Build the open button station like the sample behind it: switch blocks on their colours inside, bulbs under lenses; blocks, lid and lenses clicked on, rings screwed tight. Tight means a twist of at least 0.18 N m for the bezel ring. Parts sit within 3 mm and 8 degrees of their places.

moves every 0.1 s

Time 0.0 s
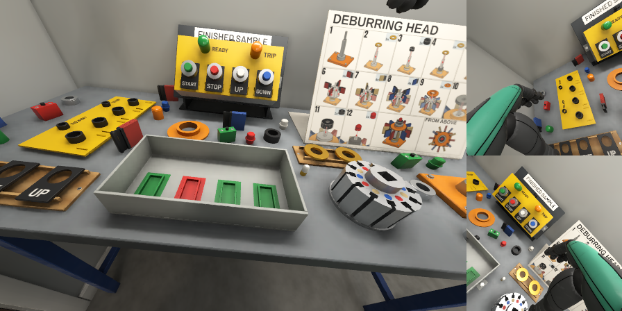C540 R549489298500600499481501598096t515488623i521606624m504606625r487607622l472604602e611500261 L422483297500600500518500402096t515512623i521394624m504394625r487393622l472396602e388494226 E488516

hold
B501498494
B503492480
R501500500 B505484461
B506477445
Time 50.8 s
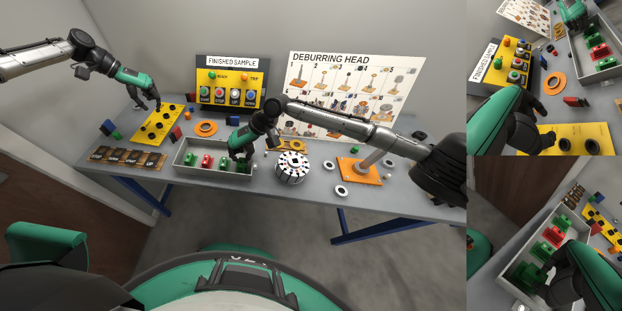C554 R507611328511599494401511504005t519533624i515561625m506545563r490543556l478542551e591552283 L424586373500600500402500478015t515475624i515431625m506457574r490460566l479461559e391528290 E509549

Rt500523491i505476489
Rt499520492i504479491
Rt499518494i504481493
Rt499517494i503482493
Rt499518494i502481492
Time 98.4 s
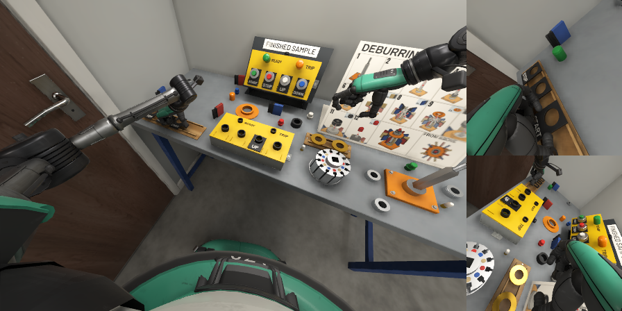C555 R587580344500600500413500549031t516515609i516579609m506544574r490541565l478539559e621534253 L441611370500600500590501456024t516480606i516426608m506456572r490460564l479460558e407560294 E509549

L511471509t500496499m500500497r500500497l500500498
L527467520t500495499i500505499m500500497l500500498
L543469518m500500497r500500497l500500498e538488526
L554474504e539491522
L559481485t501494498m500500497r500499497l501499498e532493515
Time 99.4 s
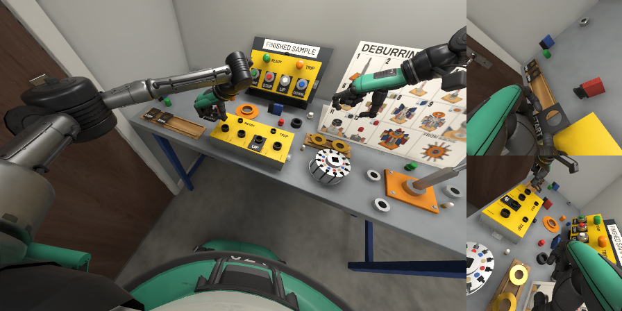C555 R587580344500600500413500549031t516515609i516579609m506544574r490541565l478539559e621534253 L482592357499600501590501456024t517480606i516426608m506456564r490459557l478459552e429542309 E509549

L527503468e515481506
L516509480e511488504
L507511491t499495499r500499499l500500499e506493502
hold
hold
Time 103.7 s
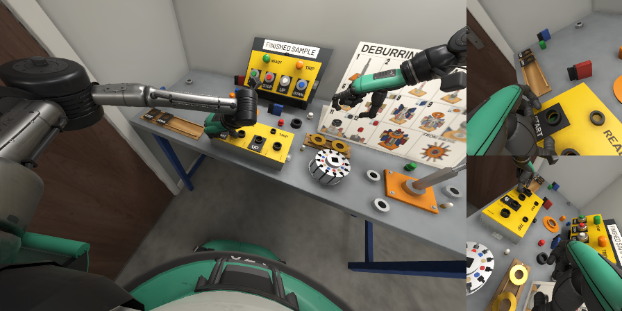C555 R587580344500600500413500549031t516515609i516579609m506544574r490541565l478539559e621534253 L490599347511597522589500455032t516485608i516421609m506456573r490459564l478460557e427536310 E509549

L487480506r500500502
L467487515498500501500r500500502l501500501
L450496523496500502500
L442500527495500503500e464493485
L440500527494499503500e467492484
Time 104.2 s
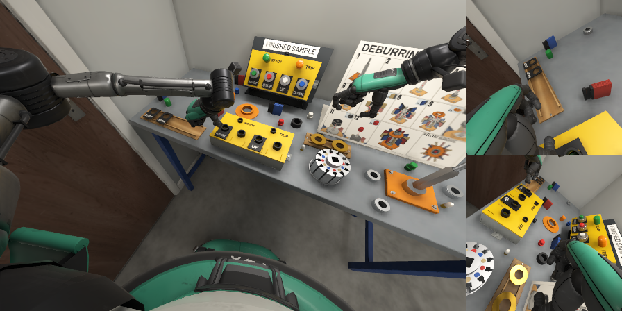C555 R587579344500600500413500549031t516515609i516579609m506544574r490541565l478539559e621534253 L473594355509598518589500455032t516485608i516421609m506456574r490459566l479460559e414531306 E509549

L441500527493499504500e472493485
L441501527493499504500e476496486
L442502527494500504500e480498487
L442504527494500503500e484499489
L442507527494500503500e489501492
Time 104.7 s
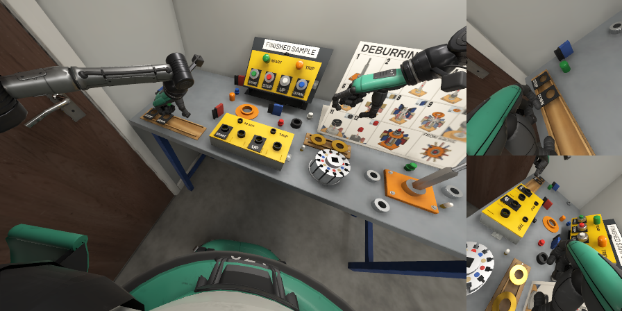C555 R587580344500600500413500549031t516515609i516579609m506544574r490541565l478539559e621534253 L444595369503600506590500456032t516485608i516421609m506456574r490459566l479460559e402529299 E509549

L447512524495499503500e493504495
L457516519497499503500e497506498
L471520513498500502500e500507500
L486520507
L496516502
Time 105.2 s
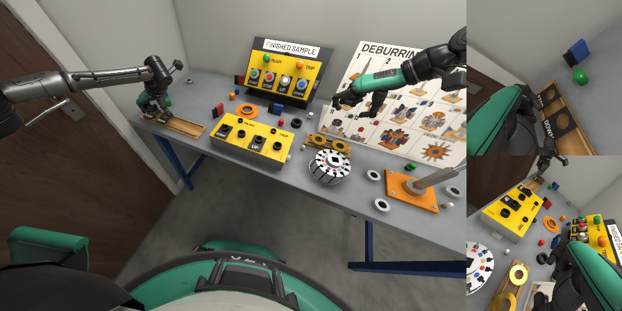C555 R587580344500600500413500549031t516515609i516579609m506544574r490541565l478539559e621534253 L425603377500600500590500456032t516485608i516421609m506456574r490459566l479460559e401532298 E509549

hold
hold
hold
hold
L502507501
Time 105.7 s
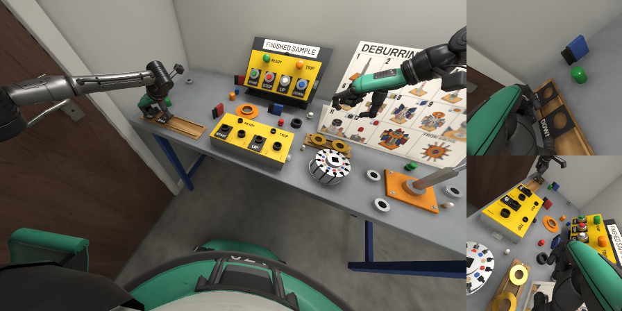C555 R587580344500600500413500549031t516515609i516579609m506544574r490541565l478539559e621534253 L425605377500600500590500456032t516485608i516421609m506456574r490459566l479460559e401533298 E509549

L503513502
L503516501
L501513500
L500508499
hold
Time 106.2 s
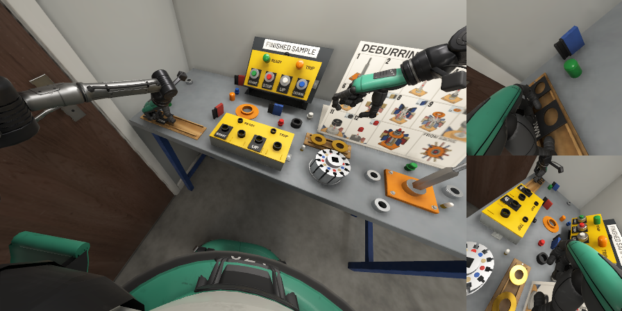C555 R587580344500600500413500549031t516515609i516579609m506544574r490541565l478539559e621534253 L426611378500600500590500456032t516485608i516421609m506456574r490459566l479460559e403535299 E509549

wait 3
Lt501495498i501505498
hold
hold
Lt500495500i500505500
Lt499500500i500501500
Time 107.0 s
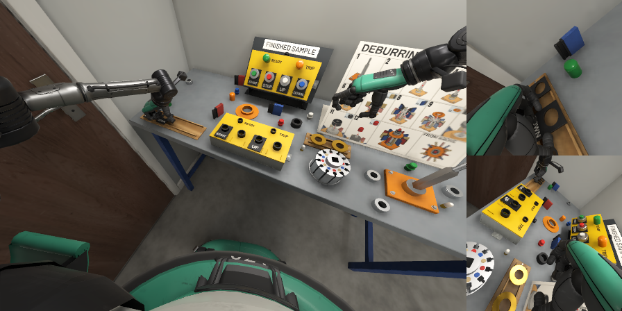C555 R587580344500600500413500549031t516515609i516579609m506544574r490541565l478539559e621534253 L426611378500600500590500456024t517481607i516426608m506456574r490459566l479460559e403535299 E509549

Lt500497499i501503499m500500498r500500498l500500499
L500500500m500500497r500500497l500500497
Lt501496499i501504499m500500497
L500494500m500500497r500500497
L501482501m500500497r500500497l501499498
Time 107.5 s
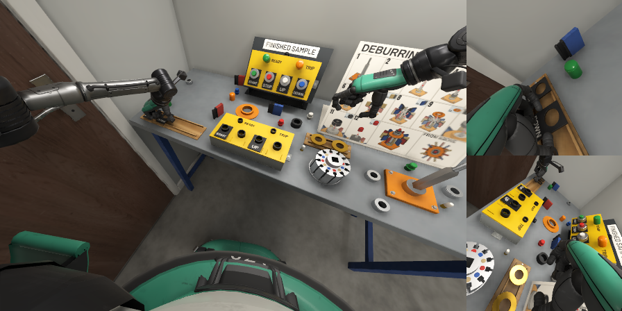C555 R587580344500600500413500549031t516515609i516579609m506544574r490541565l478539559e621534253 L426610378500600500590500456024t517480606i517426607m506456570r490460563l479460556e403535299 E509549

L510471506i500504499m500500497l501499498
L526466512t500495499i500505499m500500497r500500497l500499498e517487512
L544468512e528488518
L556474504m500500497r500499497l500500498e531491518
L561483492e529495515
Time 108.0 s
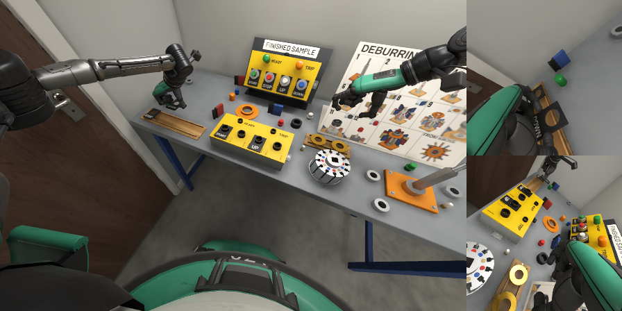C555 R587580344500600500413500549031t516515609i516579609m506544574r490541565l478539559e621534253 L444596381500600500590500456024t517480607i516426608m506456566r490459559l478459553e411530304 E509549

L561488483m500500497r500499498l500499498e528497513
L560492477e527498511
L559496472m500499498r500499498e528500510
L558498470e530502510
L557498469e530502508
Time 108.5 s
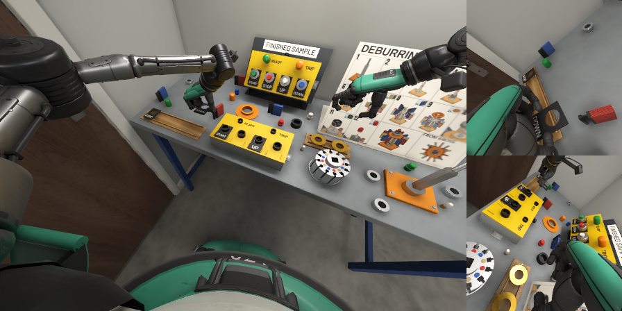C555 R587580344500600500413500549031t516515609i516579609m506544574r490541565l478539559e621534253 L473593368500600500590500456024t517480607i516426608m506455563r490458556l478458552e425529310 E509549

L557500467e532503507
L556500465e536494506
L555500464e542486505
L554499464e545478502
L554499463e545485499
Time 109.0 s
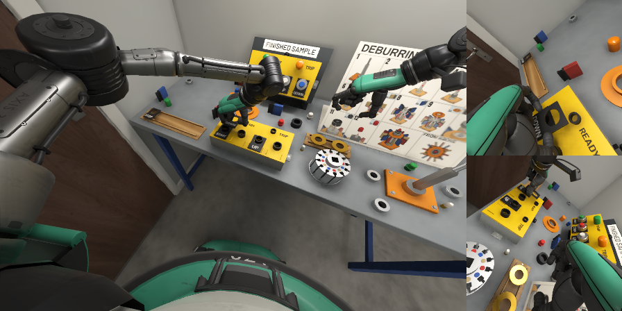C555 R587580344500600500413500549031t516515609i516579609m506544574r490541565l478539559e621534253 L501593350499600500590501456024t517480607i516426608m506455563r490458556l478458551e444525312 E509549

L553499462e544496497
L553499462e543503494
L552500462e544509492
L548499464e540517491
L543500467e534522490
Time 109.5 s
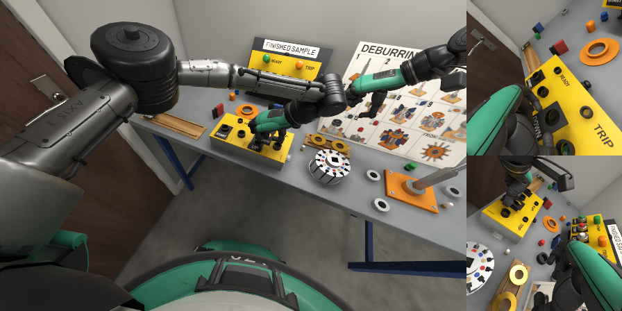C555 R587580344500600500413500549031t516515609i516579609m506544574r490541565l478539559e621534253 L526593332499600500590501456024t517480607i516426608m506455563r490458556l478458551e466527309 E509549

L532503476e526518490
L518508486
L507510494
L501507498
hold
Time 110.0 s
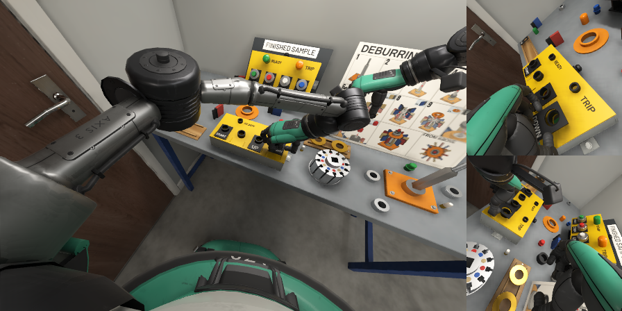C555 R587580344500600500413500549031t516515609i516579609m506544574r490541565l478539559e621534253 L533596326499600500590500456024t517480607i516426608m506455563r490458556l478458551e475533306 E509549

hold
hold
L499501499505501497500e494504503
L499502498509501496500e490509503
L499502498507501497500
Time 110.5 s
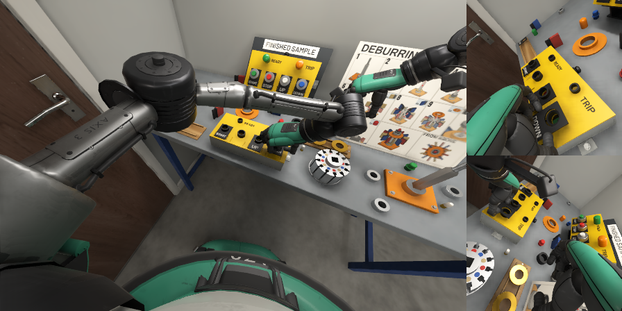C555 R587580344500600500413500549031t516515609i516579609m506544574r490541565l478539559e621534253 L533597326503600507590500456024t517480607i516426608m506455563r490458556l478458551e472535307 E509549

hold
hold
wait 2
L499500500
L499501500
L499503500
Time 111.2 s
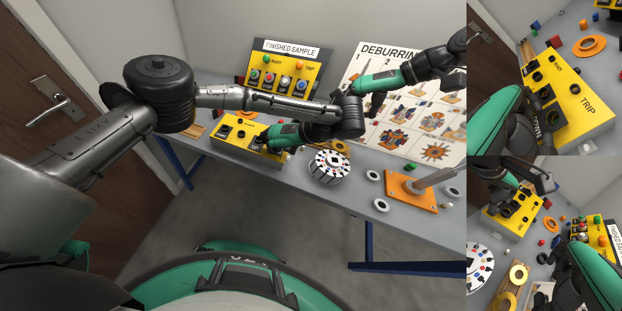C555 R587580344500600500413500549031t516515609i516579609m506544574r490541565l478539559e621534253 L533597326503600508589501455024t517480607i516426608m506455563r490458556l478458551e472536307 E509549

L500505500
L500505500
L500505499e500509499
L500505499e499512499
L500505500e499512499
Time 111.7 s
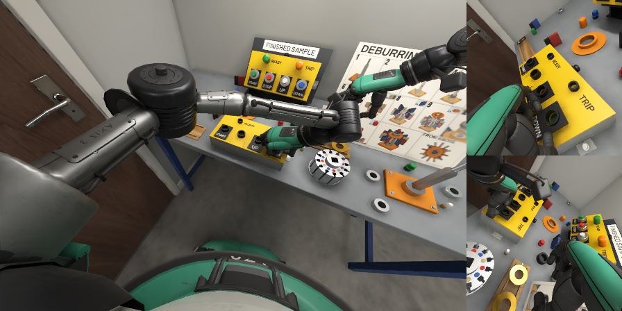C555 R587580344500600500413500549031t516515609i516579609m506544574r490541565l478539559e621534253 L533600326503600508589501455024t517480607i516426608m506455563r490458556l478458551e472539307 E509549

L500503500
hold
hold
hold
Lt500498500i501503499
Lt500501500i500501500
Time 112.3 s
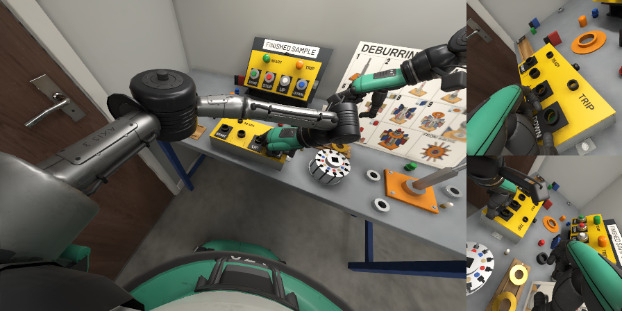C555 R587580344500600500413500549031t516515609i516579609m506544574r490541565l478539559e621534253 L533600326503600508589501455024t517480607i517426608m506455563r490458556l478458551e472540307 E509549

Li500499500
Lt499502500i499498500
Lt499503500i499496500m500500501r500500501
Lt499505501i499495501m500501505r500502503l501502503
Lm500502507r500502506l500501503
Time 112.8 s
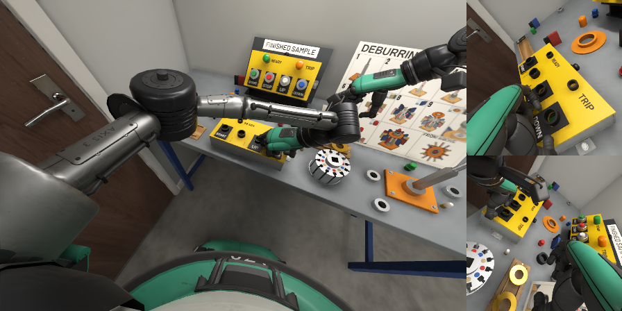C555 R587580344500600500413500549031t516515609i516579609m506544574r490541565l478539559e621534253 L533600326503600508589501455031t516485607i516422608m506456565r490459558l479459553e472540307 E509549

Lt500502501m500502508r500501504l501502506
Lm500500506r500500503l500501504
Lm500499504r500500502l500501504
L499494500m500499503r500500502l500500502
L497483501r500500502e497485503
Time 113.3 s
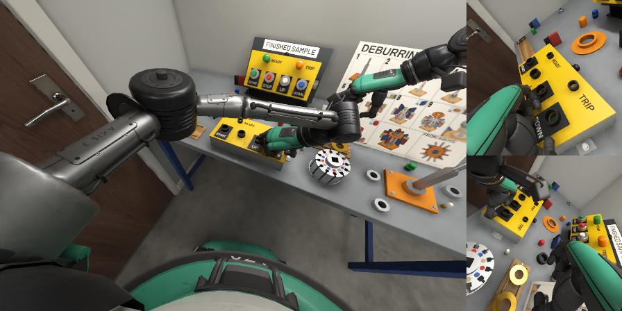C555 R587580344500600500413500549031t516515609i516579609m506544574r490541565l478539559e621534253 L533599326503600508589501455032t516486608i516421609m506456574r490460563l478461559e471540307 E509549

L485480507r500500502l501500501e486480508
L466487516r500500502e469478512
L450497524r500500502e456473513
L442499528499499500500e451470510
L440500528e449475506
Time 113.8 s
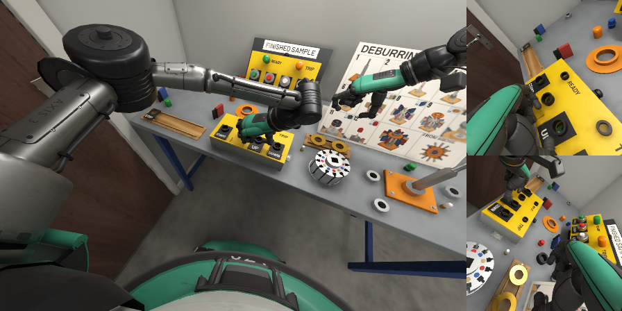C555 R587580344500600500413500549031t516515609i516579609m506544574r490541565l478539559e621534253 L513595336503600508590500456032t516486608i516421609m506456574r490460566l479461559e456528312 E509549

L441500527498500501500e451477502
L442500527e453483499
L442499527498500501500e454489496
L441499527498499501500e454495493
L441499527e455496490
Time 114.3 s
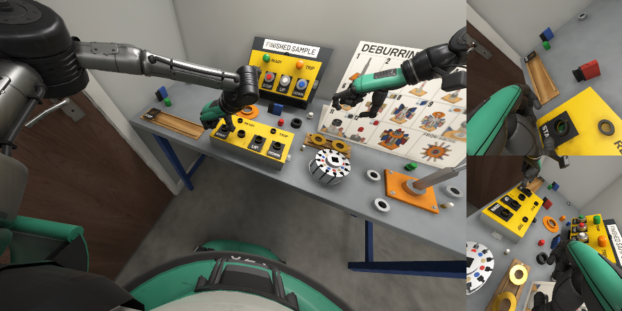C555 R587580344500600500413500549031t516515609i516579609m506544574r490541565l478539559e621534253 L484595350503600505590500456032t516486608i516421609m506456574r490460566l479461559e431521311 E509549

L441500527499500501500e460498489
L442500527499500501500e462497487
L442499527e464502486
L441500527499499501500
L441500527
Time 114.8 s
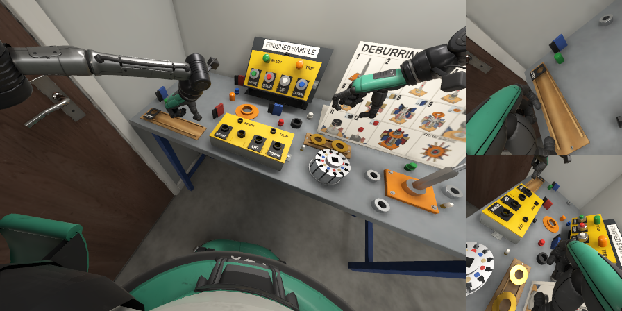C555 R587580344500600500413500549031t516515609i516579609m506544574r490541565l478539559e621534253 L454595363502600503590500456032t516486608i516421609m506456574r490460566l479461559e412521304 E509549

L441500527499500501500
L442501527499500501500e480502488
L442502527499500501500e485500490
L442504527
L442506527500500501500
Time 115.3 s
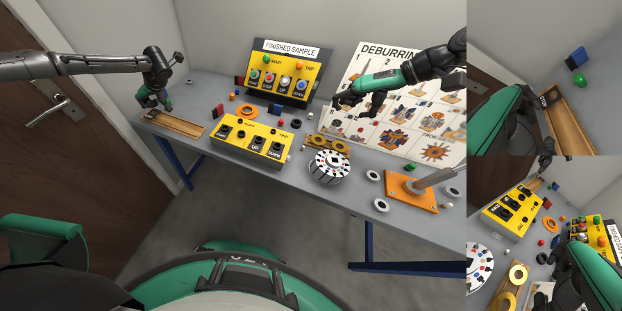C555 R587580344500600500413500549031t516515609i516579609m506544574r490541565l478539559e621534253 L425596377501600501590499456032t516486608i516421609m506456574r490460566l479461559e402522298 E509549

L448512524
L457515520500499501500
L470519514
L485521508500500500500
L496517503
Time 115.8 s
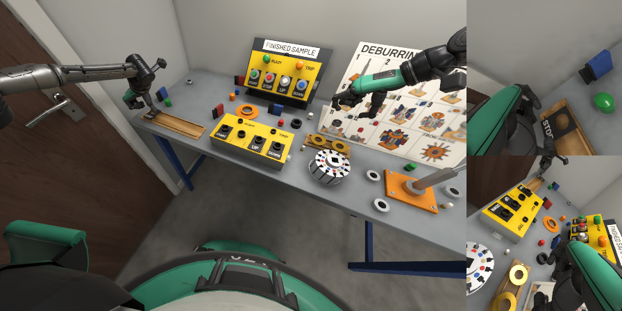C555 R587580344500600500413500549031t516515609i516579609m506544574r490541565l478539559e621534253 L409605385501600499590499456032t516486608i516421609m506456574r490460566l479461559e402528298 E509549

hold
hold
hold
hold
L495495490e491494494
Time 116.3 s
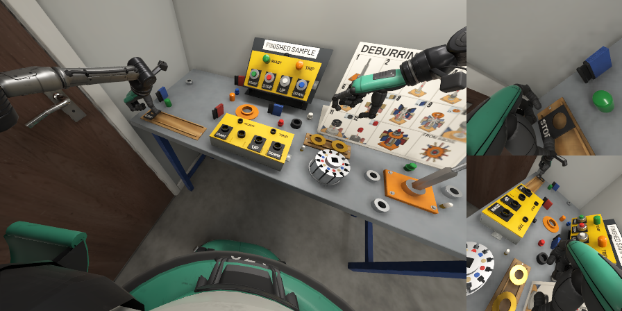C555 R587580344500600500413500549031t516515609i516579609m506544574r490541565l478539559e621534253 L409606385500600500590500456032t516486608i516421609m506456574r490460566l479461559e402529299 E509549

L490491480e481490485
L484492468
L482496464500501500500
L486504471
L493508484
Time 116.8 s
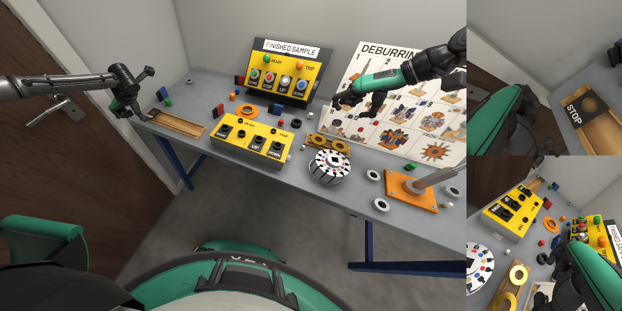C555 R587580344500600500413500549031t516515609i516579609m506544574r490541565l478539559e621534253 L402604371500600501590500456032t516486608i516421609m506456574r490460566l479461559e390526288 E509549

L498508494
hold
hold
hold
hold
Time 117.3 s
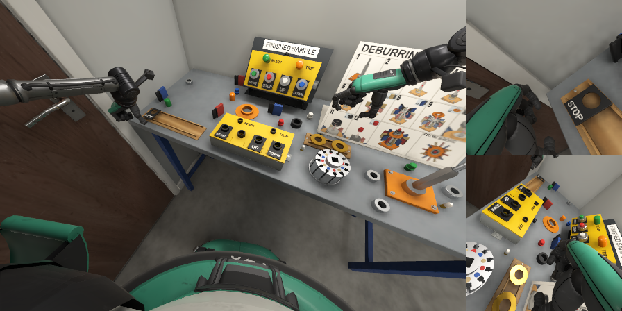C555 R587580344500600500413500549031t516515609i516579609m506544574r490541565l478539559e621534253 L401606370500600500590500456032t516486608i516421609m506456574r490460566l479461559e389526287 E509549

hold
L505495510
L511491522
L517491534e528497529
L520496538500499500500
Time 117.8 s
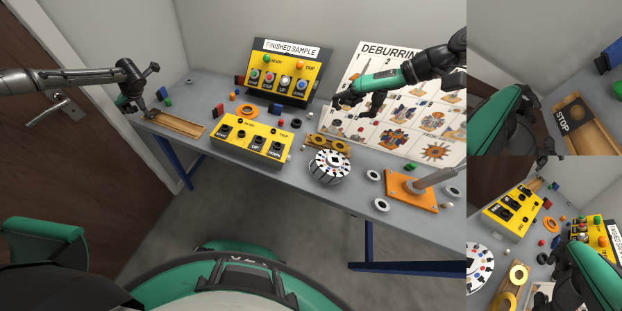C555 R587580344500600500413500549031t516515609i516579609m506544574r490541565l478539559e621534253 L406603380500600500590500456032t516486608i516421609m506456574r490460566l479461559e395526293 E509549

L516503531
L509508517
L502507506
hold
hold
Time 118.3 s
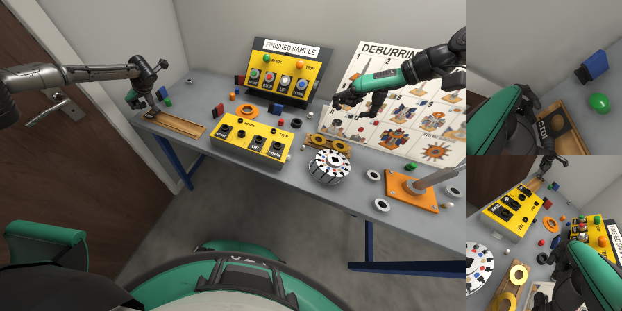C555 R587580344500600500413500549031t516515609i516579609m506544574r490541565l478539559e621534253 L410605386500600500590500456032t516486608i516421609m506456574r490460566l479461559e404528300 E509549

hold
hold
L501506499500500501500
L502513497
L502516497
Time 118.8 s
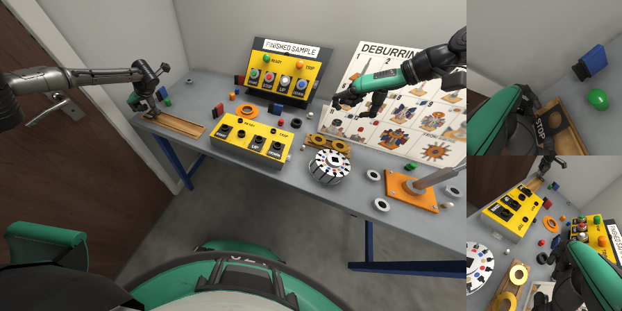C555 R587580344500600500413500549031t516515609i516579609m506544574r490541565l478539559e621534253 L410609386499600500590500456032t516486608i516421609m506456574r490460566l479461559e404529300 E509549

L501512499
L500507500
hold
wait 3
Lt500497499i500503499
Lt501495499i501505499
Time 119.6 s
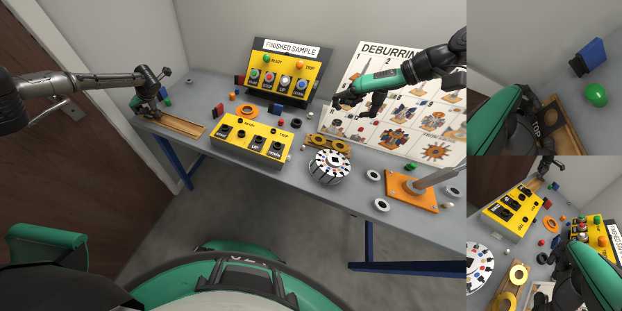C555 R587580344500600500413500549031t516515609i516579609m506544574r490541565l478539559e621534253 L410611386499600500590500457031t516485608i516421609m506456574r490460566l479461559e404530300 E509549

hold
Lt500497499i500504499
Lt500496500i500505500
Lt499499499i500502499
Lt500497499i500503499m500500498r500500498l500500499
Lm500500497r500500497l500500497
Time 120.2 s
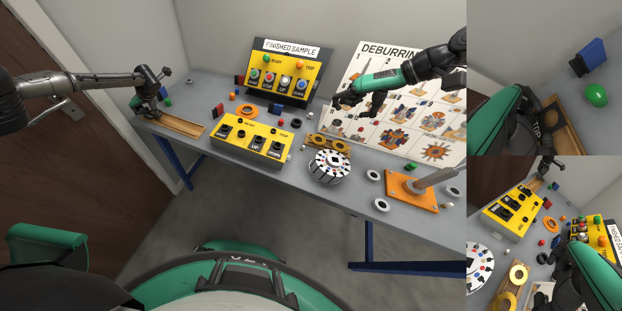C555 R587580344500600500413500549031t516515609i516579609m506544574r490541565l478539559e621534253 L410611386499600500590501457024t516481606i516427607m506456574r490460566l479461559e404530300 E509549

L500498500t501496499i501504499
L501488501m500500497r500500497
L504477503t501496499i501505499m500500497r500500497l501499498
L517468510t500496499m500500497l501499498e509488506
L533467514m500500497r499500497l501499498e521487513
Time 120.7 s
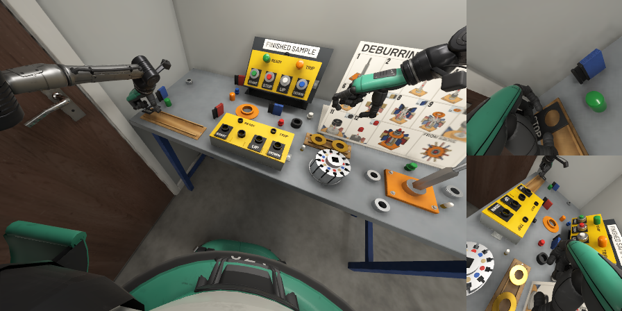C555 R587580344500600500413500549031t516515609i516579609m506544574r490541565l478539559e621534253 L413604387500600500590500457024t517480607i517427608m506456569r491460561l479460555e405528301 E509549

L550471510m500500497l500500498e526489515
L558478499m500500497r500499497l500500498e523489511
L561486487e519490508
L559490479m500500497r500499498l500499498
L558495473
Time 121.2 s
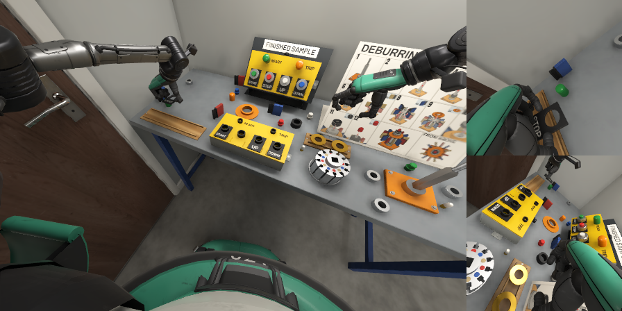C555 R587580344500600500413500549031t516515609i516579609m506544574r490541565l478539559e621534253 L440594385499600500590501456024t517480607i517427608m506456565r490459558l479460553e416522306 E509549

L558496470
L557498467m500499499r500499499l500499499e517497506
L555500466e521496507
L554500464e523497507
L554500463e524498506
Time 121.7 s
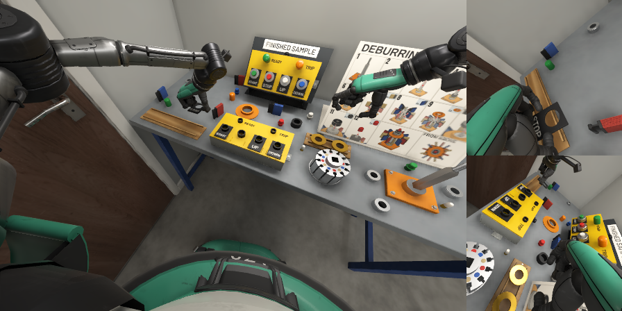C555 R587580344500600500413500549031t516515609i516579609m506544574r490541565l478539559e621534253 L468593369499600500590501456024t517480607i517427608m506455563r490458556l478458551e425521309 E509549

L553499462500500499500e526499506
L552500462e529501506
L551500461e531503505
L550500462e533504504
L545499465e533500502
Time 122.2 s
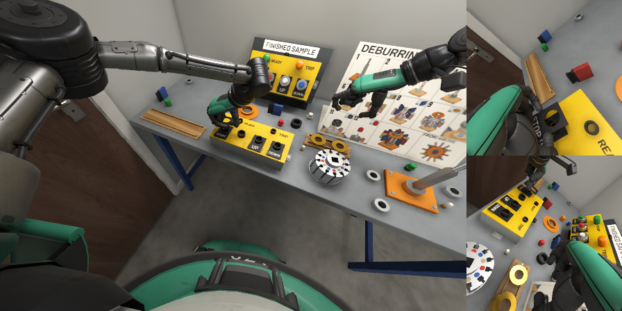C555 R587580344500600500413500549031t516515609i516579609m506544574r490541565l478539559e621534253 L494593350500600501590501456024t517480607i517427608m506455563r490458556l478458551e440522312 E509549

L537501470e531494500
L524505481e523494499
L512510490
L503508497
L500504499
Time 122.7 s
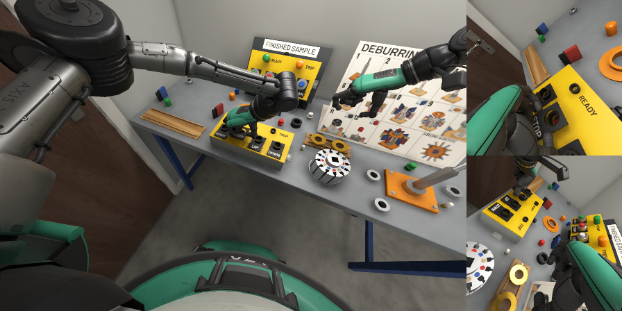C555 R587580344500600500413500549031t516515609i516579609m506544574r490541565l478539559e621534253 L505595340499600500590501456024t517480607i517427608m506455563r490458556l478458551e450521312 E509549

hold
hold
hold
L499500500506501496500
L499501499512501494500
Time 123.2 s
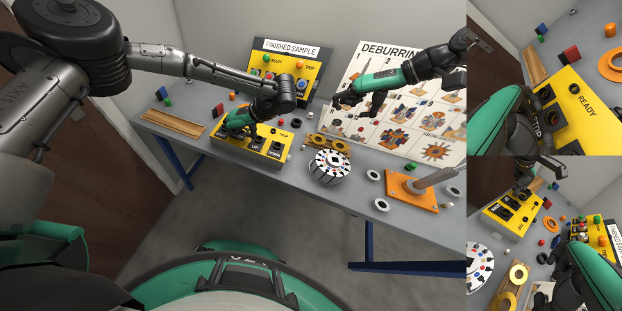C555 R587580344500600500413500549031t516515609i516579609m506544574r490541565l478539559e621534253 L505596341503600505590500456024t517480607i517427608m506455563r490458556l478458551e449521312 E509549

L499500498510501495500
hold
L500499500501500499500
hold
L500500500
hold
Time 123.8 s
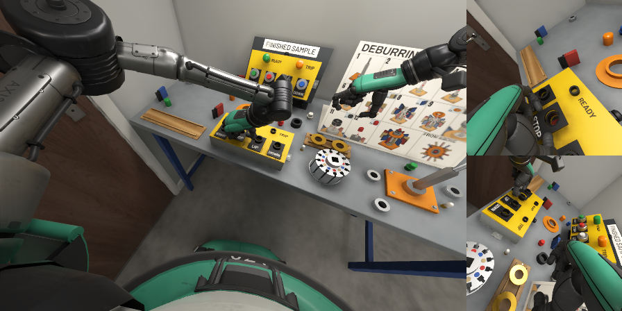C555 R587580344500600500413500549031t516515609i516579609m506544574r490541565l478539559e621534253 L505596341506599512590500456024t517480607i517427608m506455563r490458556l478458551e446520312 E509549

L500500499500500501500
L499501499501500502500
hold
hold
hold
L500500500500500499500
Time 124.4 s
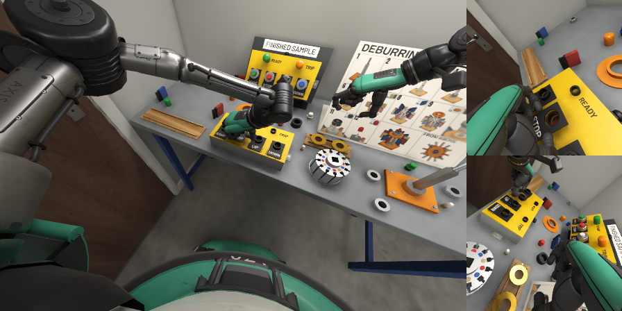C555 R587580344500600500413500549031t516515609i516579609m506544574r490541565l478539559e621534253 L504596340504599513590502456024t517480607i517427608m506455563r490458556l478458551e447520312 E509549

L500501500
L500503500500500499500
L500504500
L500505500
L500505500
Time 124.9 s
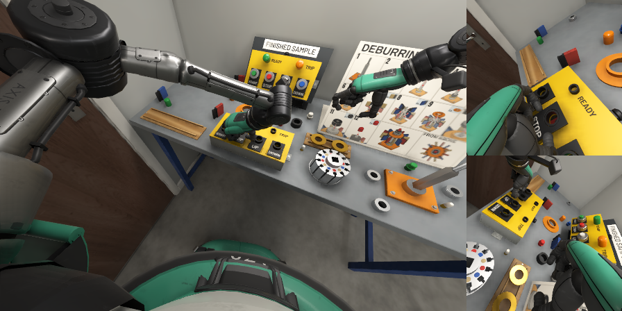C555 R587580344500600500413500549031t516515609i516579609m506544574r490541565l478539559e621534253 L505598341506599513590501456024t517480607i517426608m506455563r490458556l478458551e447521312 E509549

L500505500
L500505500
hold
hold
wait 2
Rt501498503i500503505m500500504
